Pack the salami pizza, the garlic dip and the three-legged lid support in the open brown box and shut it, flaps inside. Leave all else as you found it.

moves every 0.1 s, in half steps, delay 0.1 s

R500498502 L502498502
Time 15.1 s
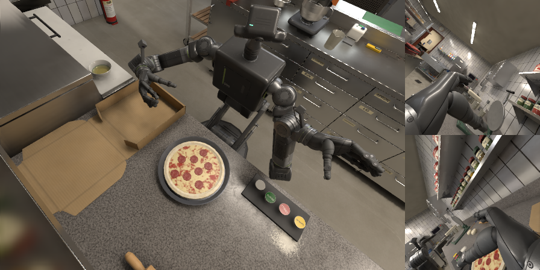C558 R478630373588500453455473415096t515488623i521606624m504606625r487607622l472604602e449687477 L608606294501493400408540496096t515512623i521394624m504394625r487393622l472396602e609694329

E491506
E470520
R502498502 E447534
E439539
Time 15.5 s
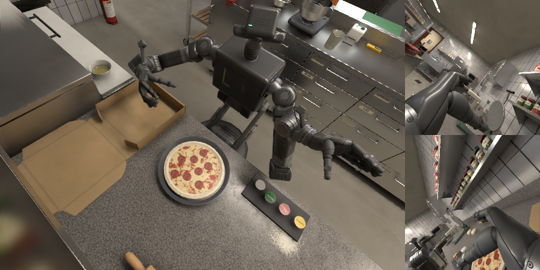C558 R478630373588500453455473415096t515488623i521606624m504606625r487607622l472604602e449687477 L608606294501493400408540496096t515512623i521394624m504394625r487393622l472396602e609694329

E452531
hold
hold
hold
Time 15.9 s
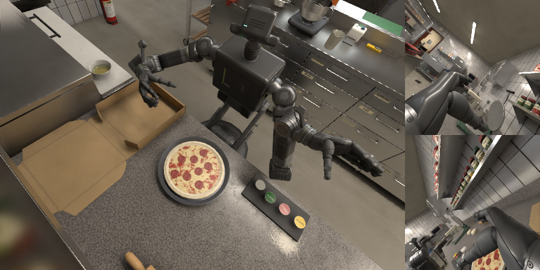C558 R478630373588500453455473415096t515488623i521606624m504606625r487607622l472604602e449687477 L608606294501493400408540496096t515512623i521394624m504394625r487393622l472396602e609694329

hold
hold
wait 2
R502490504 L502492504e477502507
R503478505498500501500e508490494 L503478505498500501500e446500518
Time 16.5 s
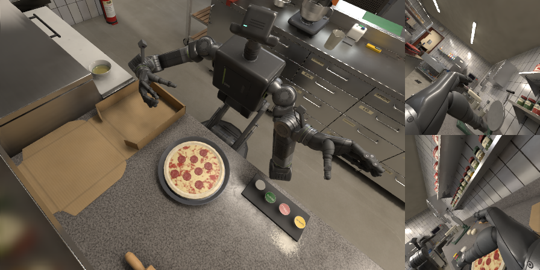C558 R478629373588500453455473415096t515488623i521606624m504606625r487607622l472604602e449687477 L608606294501494400408540496096t515512623i521394624m504394625r487393622l472396602e608694329

R503462505e515480490 L504462507e428490531
R503452505e518468487 L504450507e426474539
R501498502e496498502 L500500500
hold
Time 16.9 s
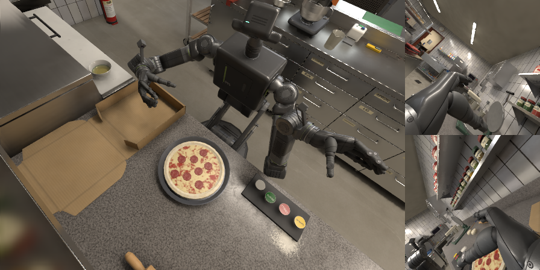C558 R477629372588499453455474415096t515488623i521606624m504606625r487607622l472604602e451687475 L608604295501493400408539496096t515512623i521394624m504394625r487393622l472396602e603693331

L502496504500500500500
hold
L501498502
hold
hold
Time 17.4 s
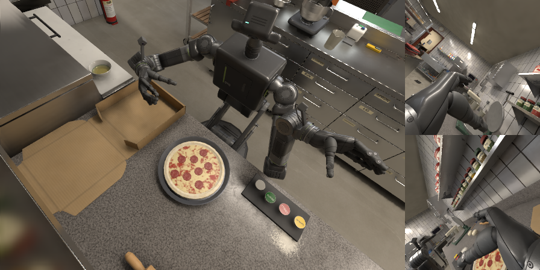C558 R478627373588500453455472415096t515488623i521606624m504606625r487607622l472604602e450685476 L608603295501493400408539496096t515512623i521394624m504394625r487393622l472396602e603693331

L501498502
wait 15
R505492502498498496500
R510482502496496493500e497498495
R517468503494492487500e496494491
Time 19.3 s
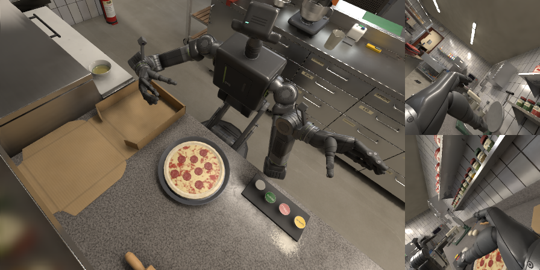C558 R478626373589498454455472415096t515488623i521606624m504606625r487607622l472604602e450686476 L608603295501493400408539496096t515512623i521394624m504394625r487393622l472396602e603693331

R521458503493488481500e494490487
R524446504491484473500e495490480
R527436505490482467500e493488477
R528426506490478461500e491484473
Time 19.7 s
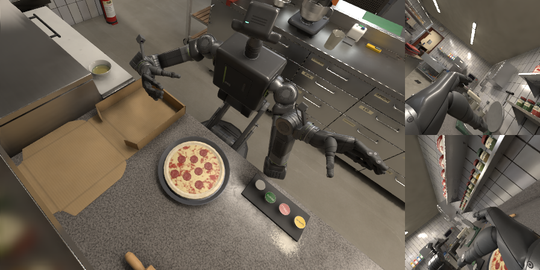C558 R483615374591480463459474412096t515488623i521606624m504606625r487607622l472604602e449683472 L608603295501493400408539496096t515512623i521394624m504394625r487393622l472396602e603693331

R528420506491476455500e491482469
R525418506494474452500e489478465
R523416502498472445500e490474461
R518418496503470443500e490468461
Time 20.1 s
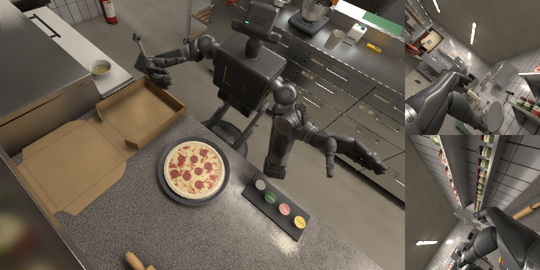C558 R487601375586455478466481408096t515488623i521606624m504606625r487607622l472604602e447680467 L608604295501493400408539496096t515512623i521394624m504394625r487393622l472396602e603693331

R515422486510468439500e490464458
R513432476516468438500e490460458
R512444465525470437500
R514458451533470437500
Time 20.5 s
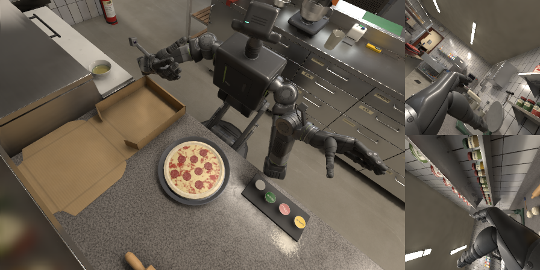C558 R489584371561421489485502401096t515488623i521606624m504606625r487607622l472604602e445671457 L608604294501493400408539496096t515512623i521394624m504394625r487393622l472396602e603693331

R519476439542472439500e492446457
R525498429550476444500e495446458
R535520422558478449500e498440459
R545540420565480455500e499434462
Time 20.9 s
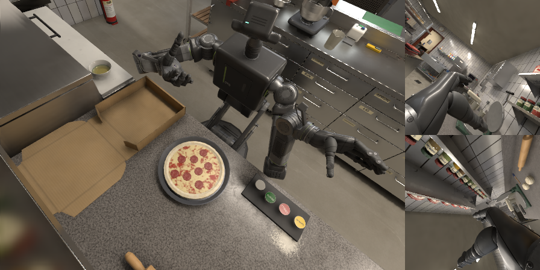C558 R492583357530410470509534406096t515488623i521606624m504606625r487607622l472604602e444661448 L608604295501493400408539496096t515512623i521394624m504394625r487393622l472396602e603693331

R551560423571486458500e502432463
R559580433578492464500e506430462
R562596449582498471500e508430462
R566610466585500478500
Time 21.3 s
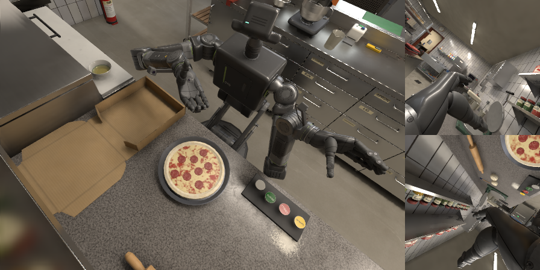C558 R501595343514425435526566429096t515488623i521606624m504606625r487607622l472604602e444652443 L608603295502493400408539496096t515512623i521394624m504394625r487393622l472396602e603693331

R559620484584504485500
R554626505584508494500
R544624525581512502500
R534616541576512509500e522436476
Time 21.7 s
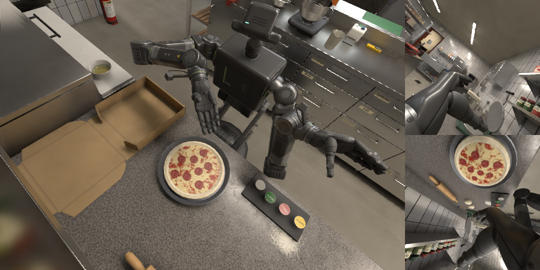C558 R512621339506470405531591473096t515488623i521606624m504606625r487607622l472604602e447639436 L608604295501493400408539496096t515512623i521394624m504394625r487393622l472396602e602693331

R521604552569514513500e522440480
R509592560563514516500e522444485
R502576564558514518500e522450485
R498560563549512518500e519458488
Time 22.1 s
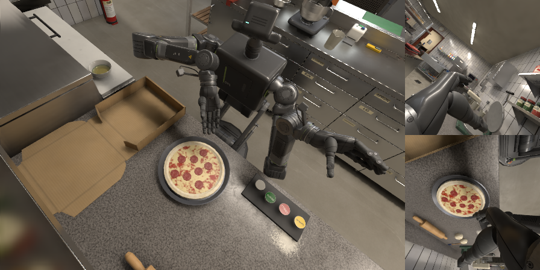C558 R515642349497515401522597514096t515488623i521606624m504606625r487607622l472604602e451627432 L608603295501493400408539496096t515512623i521394624m504394625r487393622l472396602e603693331

R493546559542510517500
R492536551535508516500
R491526540527508514500
R492516529518506509500
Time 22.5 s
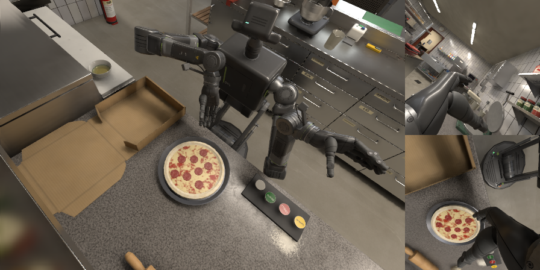C558 R514653362487541410511591540096t515488623i521606624m504606625r487607622l472604602e455620430 L608604295501493400408539496096t515512623i521394624m504394625r487393622l472396602e602693331

R495508516512504505500
R496502506
hold
hold
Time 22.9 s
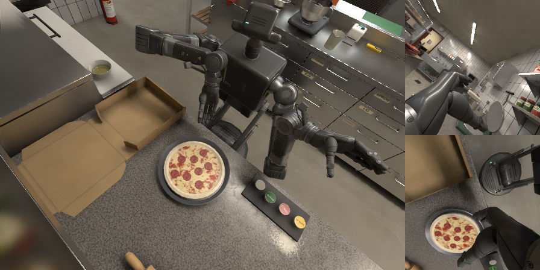C558 R513654364484545412510589544096t515488623i521606624m504606625r487607622l472604602e455619429 L608604295501493400408539496096t515512623i521394624m504394625r487393622l472396602e602693331

hold
hold
R497498499
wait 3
Le511496499
Le529490495
Le545486491
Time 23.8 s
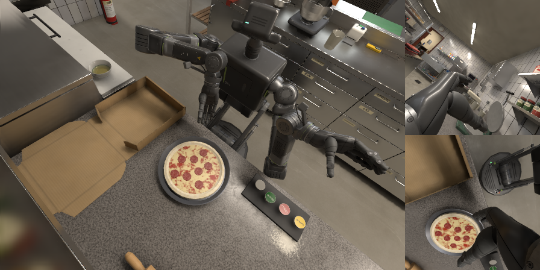C558 R513654363484545412510589544096t515488623i521606624m504606625r487607622l472604602e455619430 L608603295501493400408539496096t515512623i521394624m504394625r487393622l472396602e605692330

R502500504t500502501i500498501m500497500r500497500l500498501 L500496500t500498501i500502501m500503500r500503500l500502501e544482490
R503510505t500508501i500492501m500492500r500492500l500494503 L498484487504508496500t500492501i500508501m500508500r500509500l500506503e519482488
R500522504m500499500r500495500l500496502 L491472469510514488500t500494501i500507501m500501500r500506500l500504502
R499534503t500511502i500494501m500496500r500493500l500495503 L484464450516522483500t500488503i500506502m500504501r500507500l500505503
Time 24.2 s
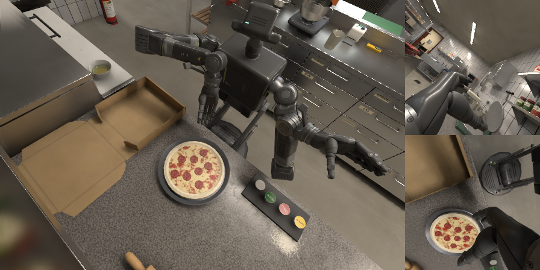C558 R513655363484545412510589544096t515491624i521602625m504603625r488603622l472602604e455619429 L608603293500494400408540497096t515509624i521398625m504397625r488397622l472398604e610690329

R499540503t500502500i500499500r500498500l500503498 L482464442520524481500t500498500i500501500m500502500r500502500l500497498
R500544504t500503500i500497500m500495500r500495500l500501500 L482470442524526481500t500497500i500503500m500504500r500504500l500499500
R500542504m500495500l500499500 L482480446527524482500t500501499i500500499m500504500l500501500
R500536504t500503500i500499500m500499500l500495503 L481492452531524485500t500499499i500501498m500504500l500505503e504456480
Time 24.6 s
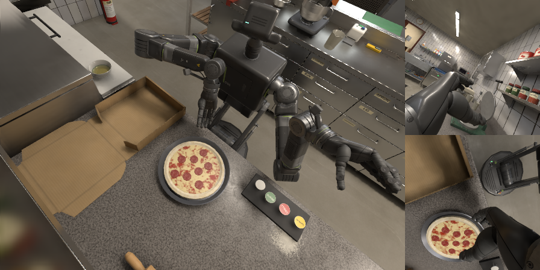C558 R513663363484545412510589544084t515498625i521596626m504599625r488597622l472601604e454623428 L604597282485508401415549517084t515502625i521405627m504401626r488403622l472399604e609682324

R499530503t500517501i500492501m500495500 L478502455533522486500t500491501i500495499m500503500l500504502
R499518503t500499500i500499500m500498500 L476514461533522486500t501475501i500506501m500506500
L474522466534522488500t500501500i500497499m500501500
Rt500491499i500504499 L473528469535520489500
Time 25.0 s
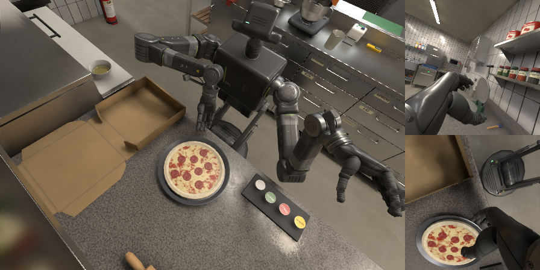C558 R513669363484545412510589544069t515508625i521590626m504594625r488595622l472596607e454627428 L599599273472530409424551540073t515492626i521404627m504405626r488405622l472404606e609674321

L473532473535520489500i500496498
L469536477533520490500i500500499
L468540480534520492500
L463544485534520492500t500487501i500505501m500504500
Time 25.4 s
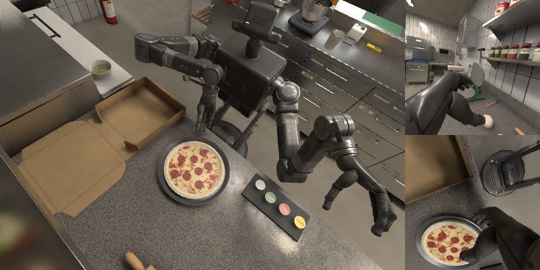C558 R513669364484545412510589544080t515499624i521594625m504594625r488595622l472596607e453627428 L593608267463555425436543564080t515500625i521405626m504406626r488405622l472404606e606669319

L462546490534522492500t500501500i500501500m500500499e491488495
Re501494502 L459548493535522494500t500495500i500503500m500502500e498488496
L455546495535522494500t500507499i500499499m500498500e511486495
L457540499530520494500e561476497
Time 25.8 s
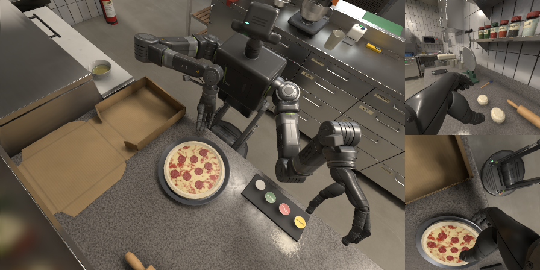C558 R513669364484545412510589544080t515499624i521594625m504594625r488595622l472596607e453627428 L586617265457571444447531579074t515496625i521407626m504407625r488405622l472404606e605668319

L459540502529520495500e577474498
L461542506530518497500i500499500e567474500
L452546510530522497500e538478499
L440548514531524496500e524478499
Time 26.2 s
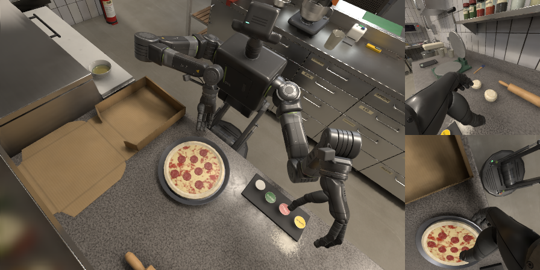C558 R513669364484545412510589544080t515499624i521594625m504594625r488595622l472596607e454626428 L578626265454582466459515590079t515500625i521406625m504406625r488405622l472404606e616663318

L435548518533524495500e510480497
L433546522533524495500e498480496
L430546526533526495500e488484495
L426544530531526496500e484482495
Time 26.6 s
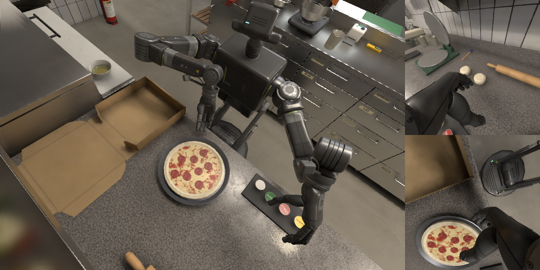C558 R513669363484545412510589544080t515499624i521594625m504594625r488595622l472596607e453626428 L565637269454588492474495597080t515500625i521406625m504406625r488405622l472404606e618659318

L421544534530526494500e481478494
L418540538530526492500e479472495
L415540544530528489500e471468494
L408540550530526489500e462464494
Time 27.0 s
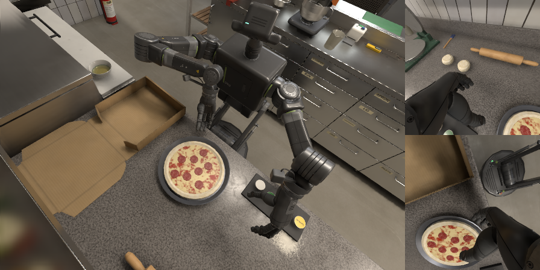C558 R513669363484545412510589544080t515499624i521594625m504594625r488595622l472596607e454626428 L549647277460589522493473596080t515500625i521406625m504406625r488405622l472404606e613653316

L402540555530526488500e454460496
L399538558526524485500e441456498
L398532559521524483500e427452500
L394526557514520478500e412444508
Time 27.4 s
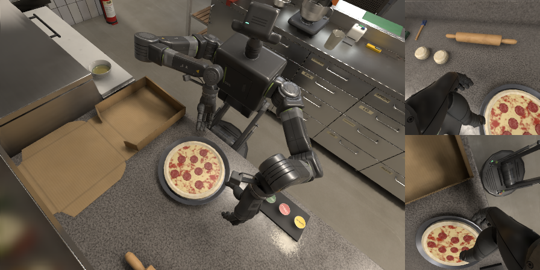C558 R513669363484545412510589544080t515499624i521594625m504594625r488595622l472596607e454626428 L530655288474586545505455589080t515500625i521406625m504406625r488405622l472404606e602645316

L390516552505516473500e395432518
L398514541494512474500e390444525
L416532528487508478500e410476526
L443556515486504485500
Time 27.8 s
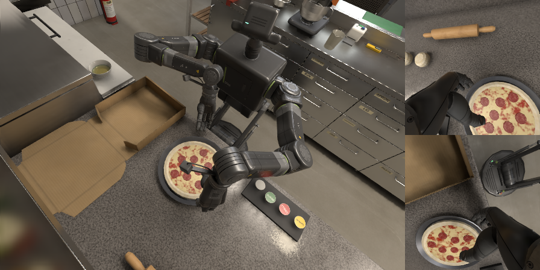C558 R513669363484545412510589544080t515499624i521594625m504594625r488595622l472596607e454626428 L513658297492586550507451587080t515500625i521406625m504406625r488405622l472404606e587636319

L474568506
R503498501 L494558501
L503534501
hold
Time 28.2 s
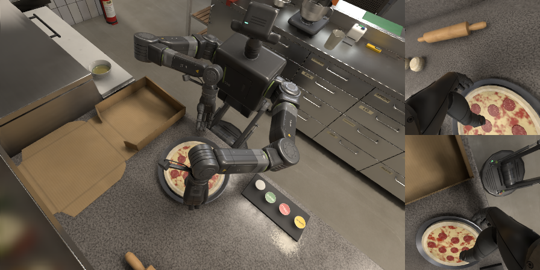C558 R512669364484545412510589544080t515499624i521594625m504594625r488595622l472596607e454626428 L505670298499590544505456590080t515500625i521406625m504406625r488405622l472404606e580639320

hold
hold
hold
hold
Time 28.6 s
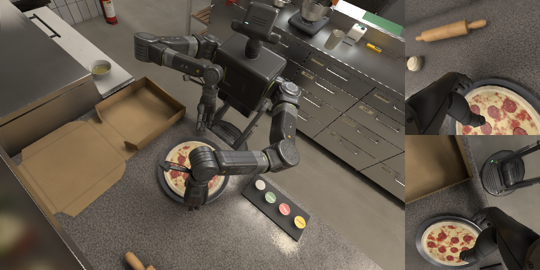C558 R513669364484545412510589544080t515499624i521594625m504594625r488595622l472596607e454626428 L505672298499590544505456590080t515500625i521406625m504406625r488405622l472404606e581640320

L502496504
R502498504 L502494504
hold
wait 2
R498512492 L499510507
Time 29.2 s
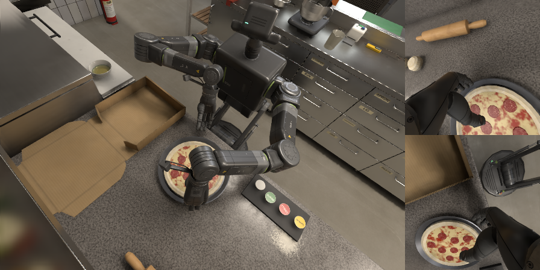C558 R513669364484545412510589544080t515499624i521594625m504594625r488595622l472596607e454626428 L506671298499590544505456590080t515500625i521406625m504406625r488405622l472404606e581640320

R496528482 L498524510
R493536477 L499532512
R493532477 L499528512
R497518479 L500520518
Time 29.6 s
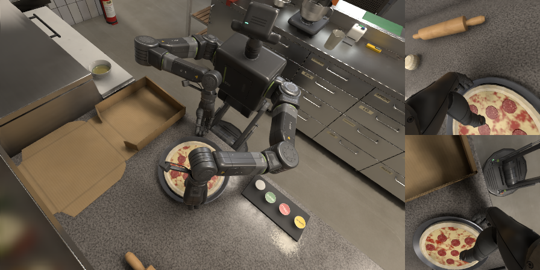C558 R512675359484545412510589544080t515499624i521594625m504594625r488595622l472596607e454630426 L505677300499590544505456590080t515500625i521406625m504406625r488405622l472404606e582643320

R497508481 L502514521
R500500487 L503508528
R501498493 L504504531502500499500
Rm500498500 L503502534504500498500
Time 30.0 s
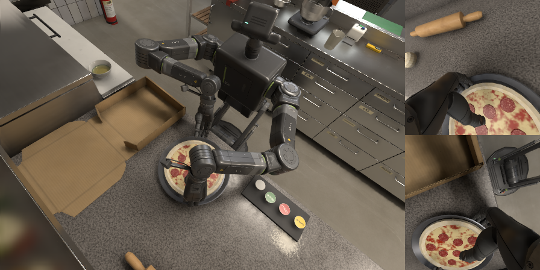C558 R511677357484546412510589545081t515499624i521595625m504597625r488595622l472596607e454631425 L505679303498590544505457590081t515500625i521405625m504404625r488404622l472404606e583645319

R498496501m500497500 L503502538506500499500r500501500
Rm500496500 L502502541508500498500m500503501r500502500
R500496504r500499500 L505502542508500498500i500502500m500504501e504500498
R501494511500500500500i500499501m500496501 L504498540508500498500e506490499
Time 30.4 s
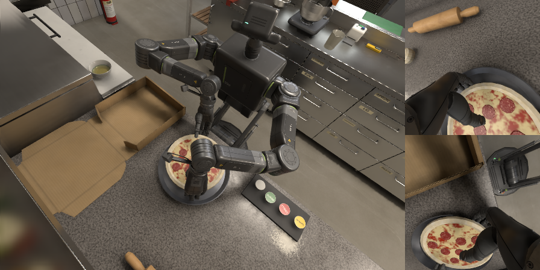C558 R511677357484546412510589545081t515499624i521595625m504596625r488596622l472596607e454631425 L506679310499589546505454588080t515500625i521406625m504405625r488405621l472404606e584646319

R502494521502500499500m499495501 L504496536508500498500e506482499
R502492530506500499500i500499500 L503494534509500500500i500499500m499503500e504488500
R505494538508502498500l501498501 L502496532509500500500e502496499
R504494540508502498500m500502500 L504496531511500499500e500498500
